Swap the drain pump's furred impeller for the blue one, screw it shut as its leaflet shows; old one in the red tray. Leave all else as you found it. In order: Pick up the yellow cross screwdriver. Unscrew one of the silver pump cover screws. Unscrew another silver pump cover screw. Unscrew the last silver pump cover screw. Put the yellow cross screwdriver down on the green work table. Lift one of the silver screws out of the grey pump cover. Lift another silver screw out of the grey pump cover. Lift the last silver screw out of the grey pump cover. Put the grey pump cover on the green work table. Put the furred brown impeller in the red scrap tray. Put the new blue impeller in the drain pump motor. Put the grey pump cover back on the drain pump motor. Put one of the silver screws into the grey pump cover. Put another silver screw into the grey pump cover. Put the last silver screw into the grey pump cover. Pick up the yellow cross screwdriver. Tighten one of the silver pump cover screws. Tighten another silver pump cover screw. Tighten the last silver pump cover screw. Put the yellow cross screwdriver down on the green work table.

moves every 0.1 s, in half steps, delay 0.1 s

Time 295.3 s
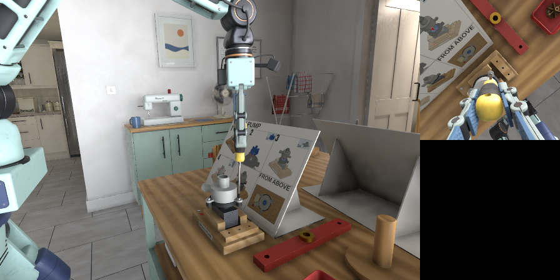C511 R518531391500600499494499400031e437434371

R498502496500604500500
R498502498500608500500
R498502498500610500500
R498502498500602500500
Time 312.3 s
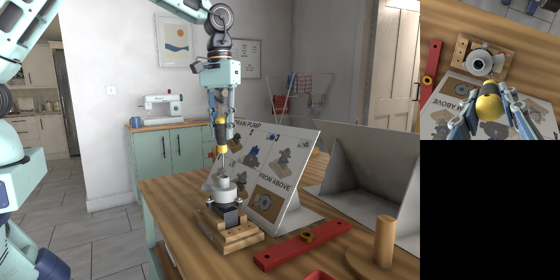C511 R508529407500600500408500540031e428428389

R506500502500380500500
R504500502500382500500
R502500502500380500500
R502500504500380500500
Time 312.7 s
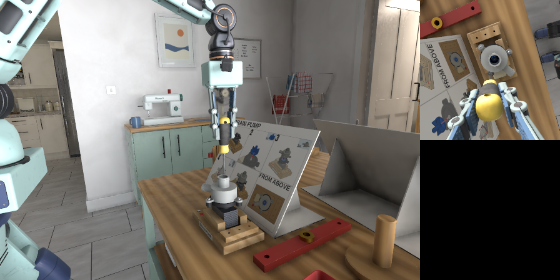C511 R509529407500600500412500453031e430429384

R500500506502380500500
R500502506502380500500
R500504504500390500500
R500508502500432500500
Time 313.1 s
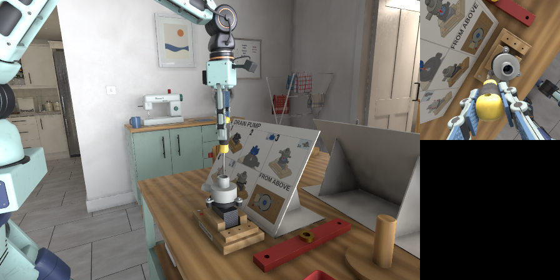C511 R510529408500600500483500401031e432430379

R500508500500484500500
R500506498500546500500
R500506496500594500500
R500506496500618500500e490494532
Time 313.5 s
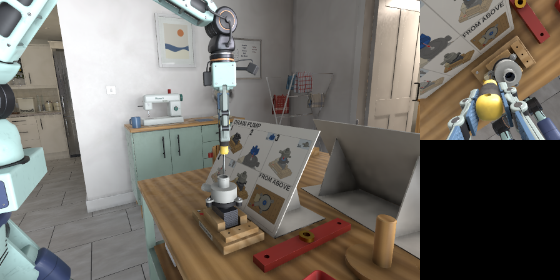C511 R510530408500600500499500400031e433430378

R498506496500622500500
R498506498498622500500
R496506498498624500500
R496506498500620500500
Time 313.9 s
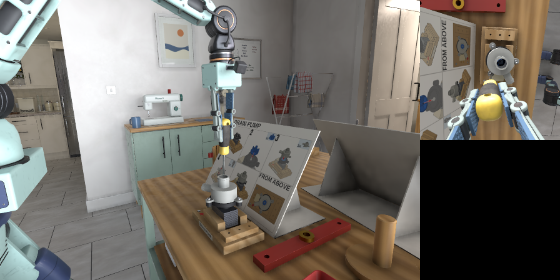C511 R509530407500600500422500438031e431429384

R496506498500622500500
R498506500500624500500
R498506502498622500500
R496506502498622500500
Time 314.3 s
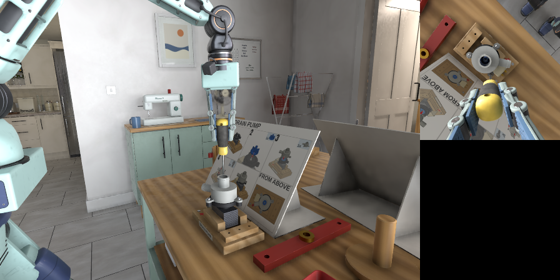C511 R508531407500600500402500522031e429428389

R496506502500622500500
R498506502500622500500
R498506504500624500500
R498506504498622500500
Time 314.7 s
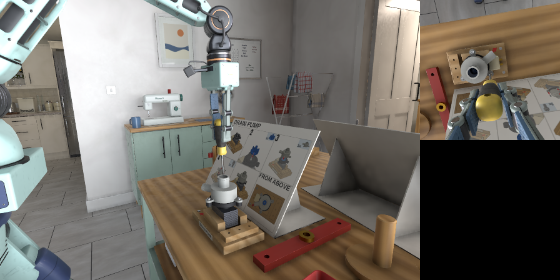C511 R507531407500600500456499590031e427428394

R500506504498622500500
R500506504498622500500e492510538
R502506504498620500500
R502506504498620500500
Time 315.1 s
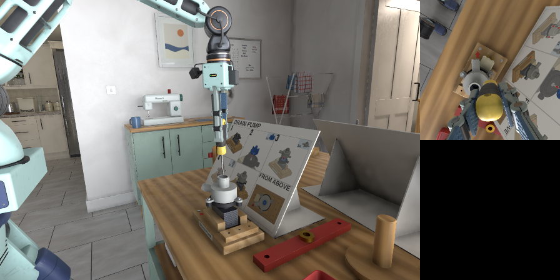C511 R507531408500600500543500590031e426430400

R502506502498622500500
R502506502498624500500
R504506502498622500500
R504506500498624500500
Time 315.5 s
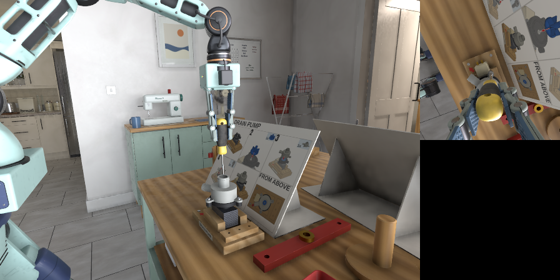C511 R508531409500600500597500524031e425432407

R504506500498622500500
R504506498498622500500e500522540
R504506498498624502500
R504506498498622502500
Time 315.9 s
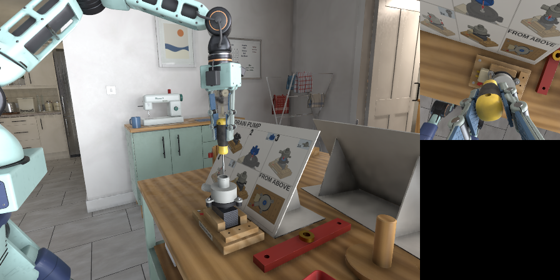C511 R509531408500600501578500438031e424435413

R502506498498614500500
R500506500498572500500
R500506500498530500500
hold
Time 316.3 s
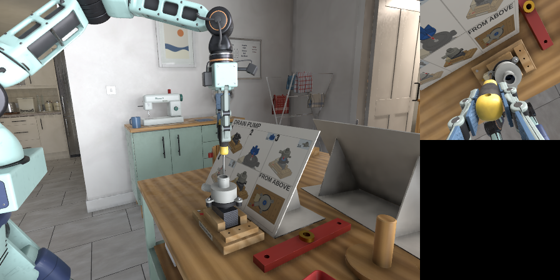C511 R509531408500600500516500401031e425439419

hold
R500498500500500500500
R498492500500492500500
R498490502500452500500
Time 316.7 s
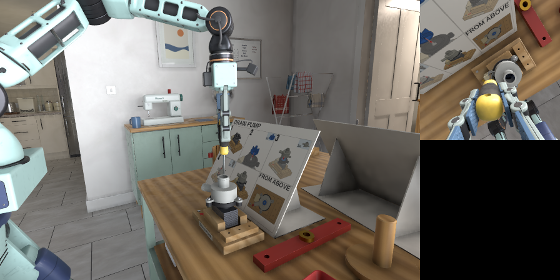C511 R510531408500600500513500401031e425439419

R496494504500406500500
R498498504500386500500
R498498502500382498500
R496498500500382498500
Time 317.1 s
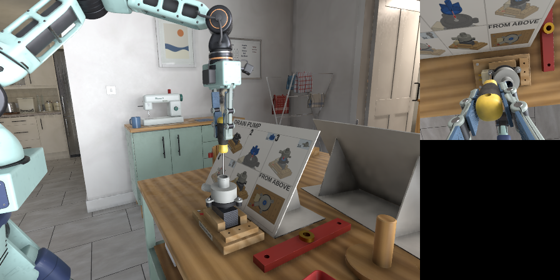C511 R509530408500600500566500425031e424436415

R494500500500380500500e500484474
R496500500500380500500
R496498498500380500500
R496498496500382500500
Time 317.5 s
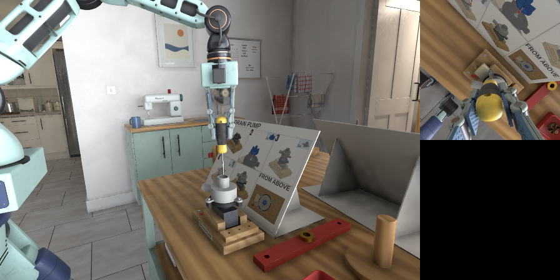C511 R508530409501600500600500505031e424432408

R496500496500380500500
R498500496500382502500
R500498496500380502500
R500498496502380500500
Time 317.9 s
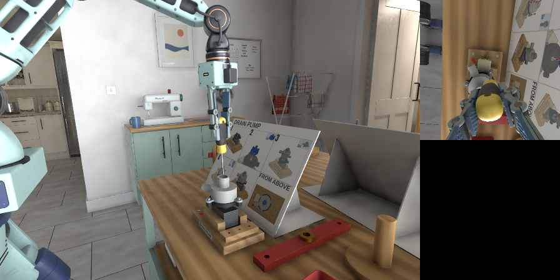C511 R507530408500600499559500581031e425429402

R500500496502380500500
R502500496500378500500
R504500496500378500500
R504500498500380500500
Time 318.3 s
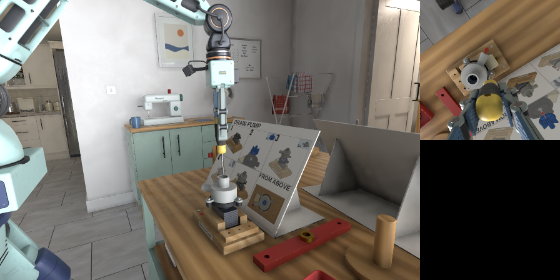C511 R507529407500600500474500596031e426428395

R504500498500382500500
R504500500500382500500
R504500500500382500500e506500482
R504498500500380500500
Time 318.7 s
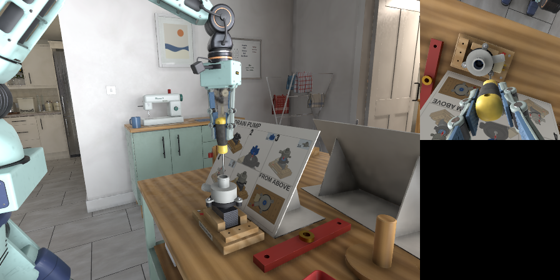C511 R508530407500600500408500539031e428428390

R504498502502380500500
R504500502502382500500
R502500504500380500500
R502500504500380498500
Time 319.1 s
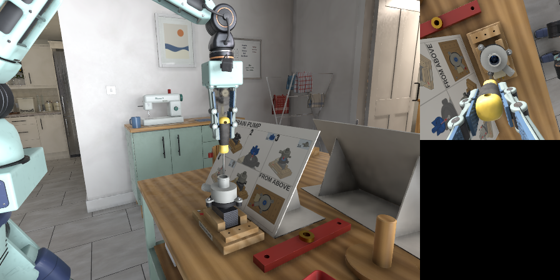C511 R509529407500600500412500453031e430429385

R502500504500378500500
R500502504500382500500
R500504506502388500500
R498508502502430500500
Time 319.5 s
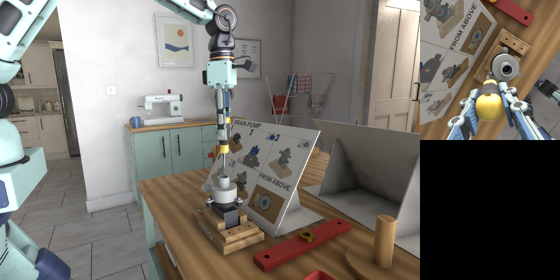C511 R510530408500600499482499402031e432430380

R500510500500484500500
R500508498500544500500
R500506496500594500500
R500506496500618500500
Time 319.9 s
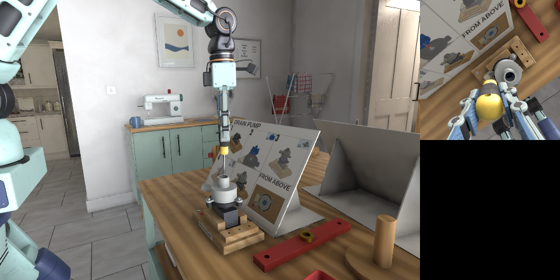C511 R510531408500600500499500400031e433430379

R500506498500624500500
R498506498500622500500
R498506498500622500500e488498534
R496506498500624500500
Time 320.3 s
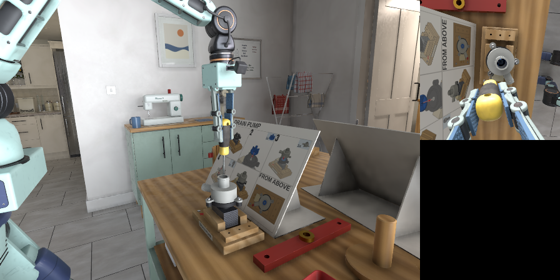C511 R509531407500600500423500436031e431429383

R496506500498622500500
R496506500500624500500
R498506500500622500500
R498506502500622500500
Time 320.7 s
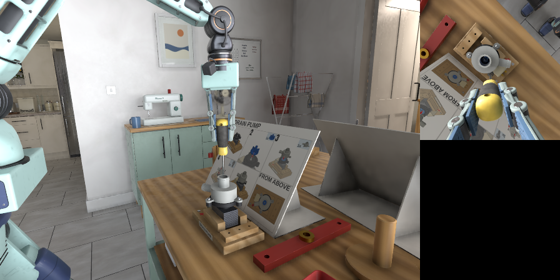C511 R508531407500600500402500521031e428428389

R498506502498622500500
R498506504498622500500
R498506502500624500500
R498506504500622500500
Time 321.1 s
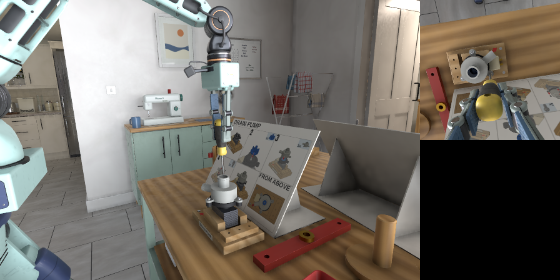C511 R508531407500600500456500590031e427429395

R500506504498622500500
R500506506498624500500
R500506504498624500500
R502506502500622500500e494510538
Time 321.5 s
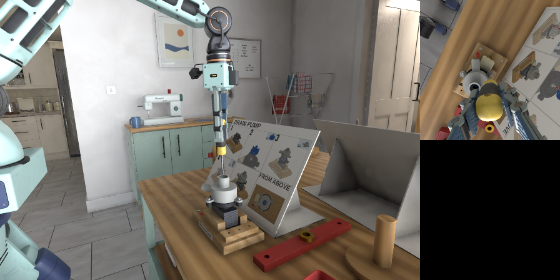C511 R507531408500600500543500590031e426430400

R502506502500622500500
R504506504498624500500
R504506504498624500500
R504506502498622502500
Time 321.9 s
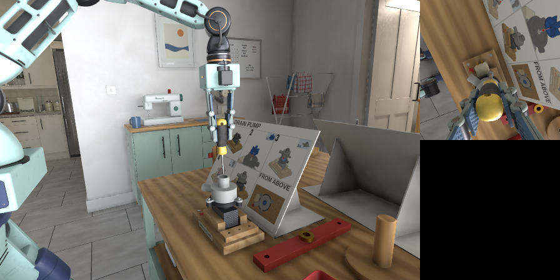C511 R508531408500600501597499523031e425432408

R504506500500624500500
R504506500500624500500
R504506500498624502500
R504506500498622502500
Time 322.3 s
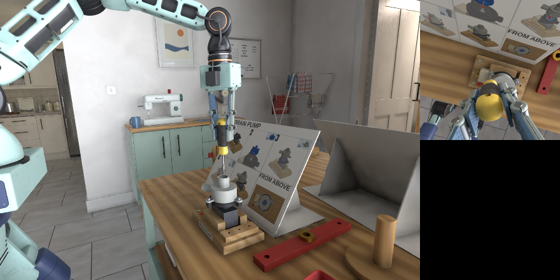C511 R509531408501600501578500438031e424435414

R502506498498614500500e500526538
R500506498500570500500
R500506500500526500500
hold
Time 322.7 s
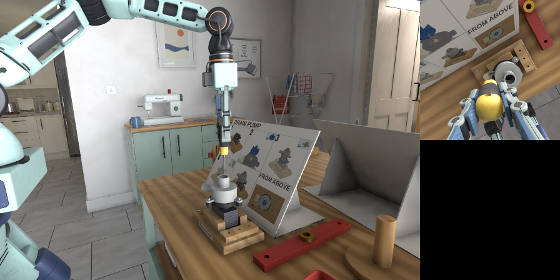C511 R509531407500600500516500401031e425439420

hold
R500498502
R500492502500494500500
R498490502500452500500
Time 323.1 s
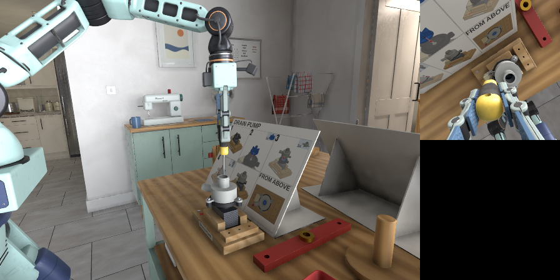C511 R509531408500600500514500401031e424439420

R498492502500406500500
R498498502500386500500
R498500502500380500500
R496500502500380500500
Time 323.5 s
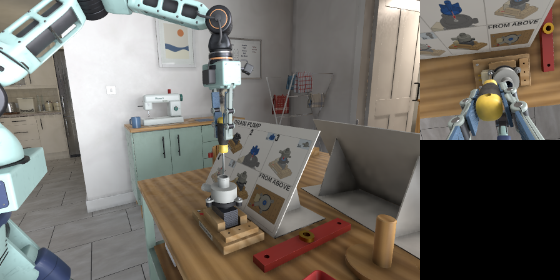C511 R509530408500600500566500425031e424436416

R494498500500380500500
R496498500502382500500
R496498498502380500500
R498500496500382500500
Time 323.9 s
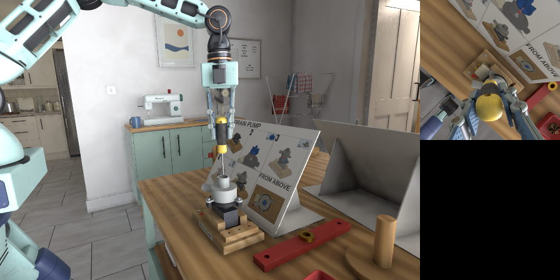C511 R508530409500600500600500505031e424432409

R496500496500380500500
R496500498500380500500e500492476
R498500496500380500500
R500500496500382500500
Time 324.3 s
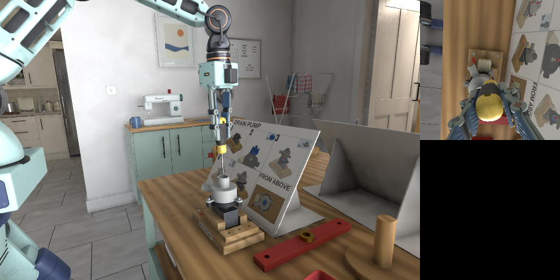C511 R507530408500600500559500581031e425430402

R502498494500382500500
R502498496500380500500
R502500498500380500500
R504500498500380500500
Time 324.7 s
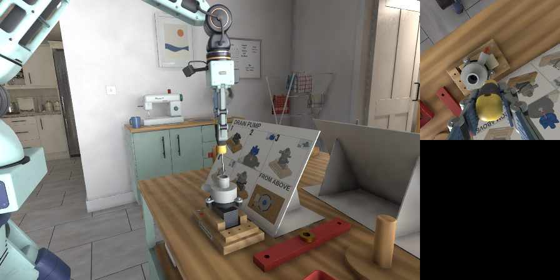C511 R508530407500600500474500597031e426428396

R504500498500380500500
R504500498500382500500
R504500500500380500500
R504498500500380500500
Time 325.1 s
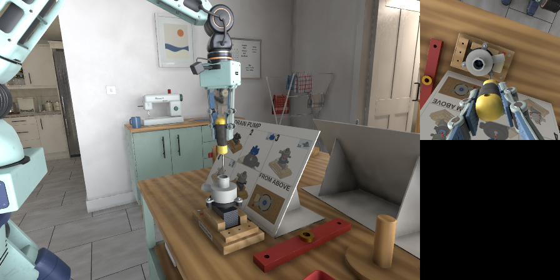C511 R508530407500600499408501540031e428428390

R504500502500382500500
R504500504500382500500
R504500504500378500500
R502498504502380500500
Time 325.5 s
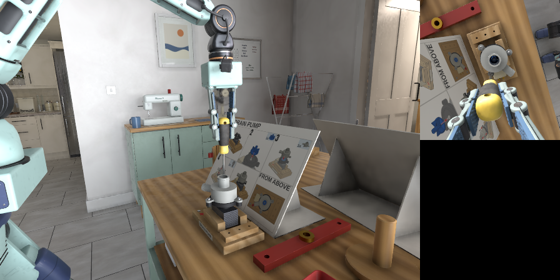C511 R509530407500600499412500453031e430429385

R500500504502380500500e508502482
R500502504500382500500
R498504504500390500500
R500508502500428500500
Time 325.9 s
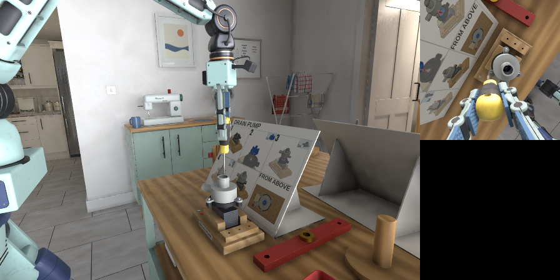C511 R510530408500600500481500402031e432429381

R500510500500482500500
R500508498500542500500
R500506496500586500500
R500506496500606500500
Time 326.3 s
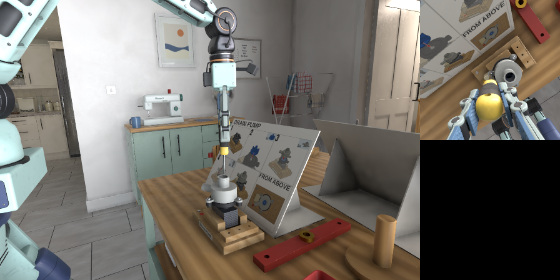C511 R510531408500600500500500400031e433430380

R500506498500610500500
R498506498500612500500
R498506498500606500500
R500506500500568500500
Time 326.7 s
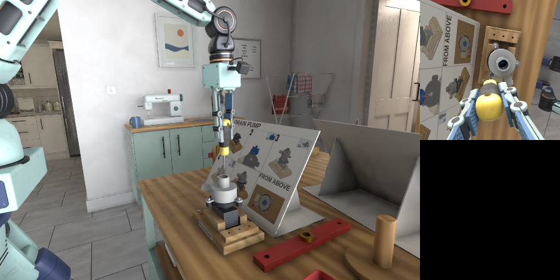C511 R509531407500600500429500429031e431429384

hold
hold
R500506500
R500500500
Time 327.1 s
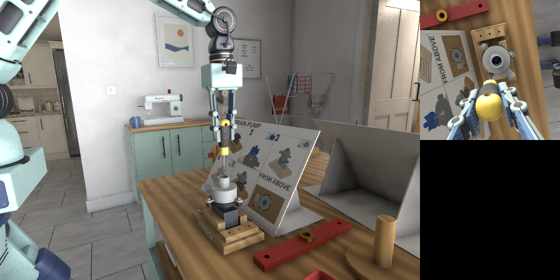C511 R509531407500600500413500451031e430429386

R500478500500506500500
R498452504500512500500
R490440522496544498500
R476444542490576496500
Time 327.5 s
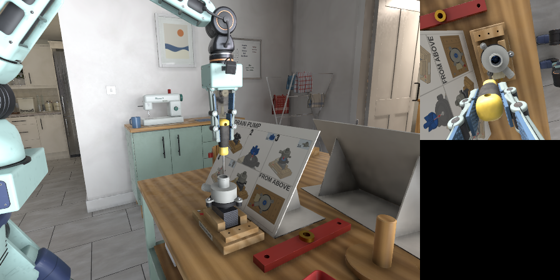C511 R509529408500600500411500454031e429428385

R471496556486594500500
R471516558486600502500
R471524556486602504500
R471522556488600506500
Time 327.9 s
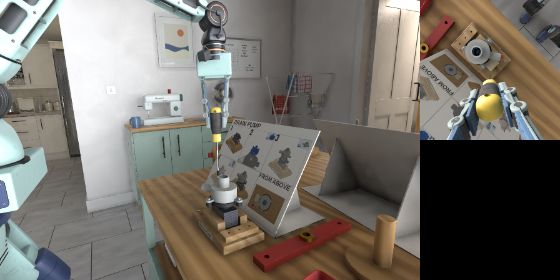C511 R504523418499600492401500517031e426428395

R471522556490598508500
R471522554490600508500
R471522554492602510500e518538544
R473522554494600512500
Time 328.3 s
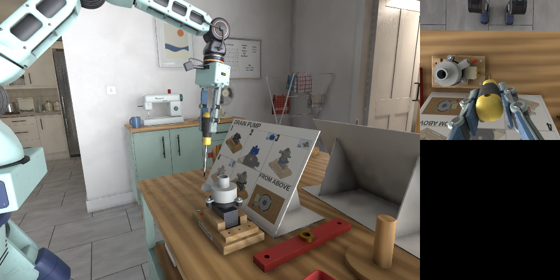C511 R498528430485598489440500580031e430435406

R471522554498600514500
R473522552500598514500
R471520552502600512500
R471522554504602512500
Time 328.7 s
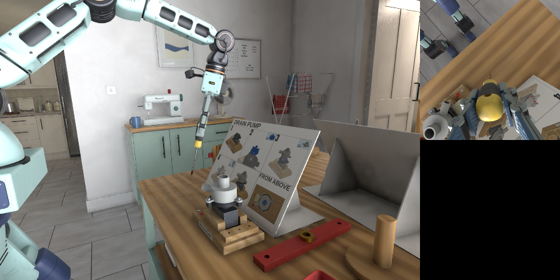C511 R492533442472596503510500600031e432441412

R469522552508600512500
R471524552510598510500
R471536552510600508500
R471552548510594506508
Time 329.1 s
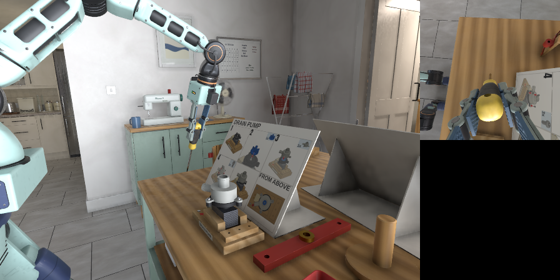C511 R486539453476593529575500566031e427436411

R482578530508564504500
R492594508502530502500
R504584482496508500500e524528520
R510558460492502498500
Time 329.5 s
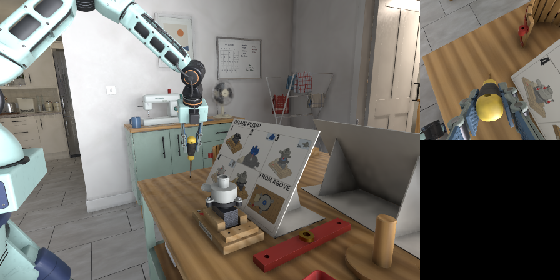C511 R482554460490590542597500522032e424434412

R511542452490500496500
R511544452488500496500
R510548456488498496500
R510550458488500496500
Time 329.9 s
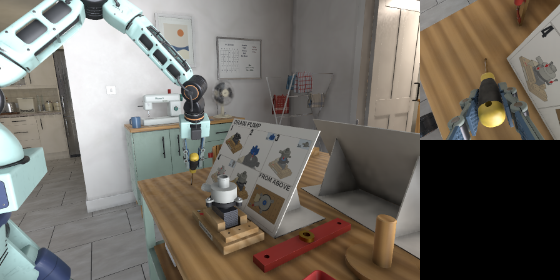C511 R484565451492593536598500521031e428438414

R508554462488500498500
R508554468488500498500
R508558474486500496500
R506560478486500496500
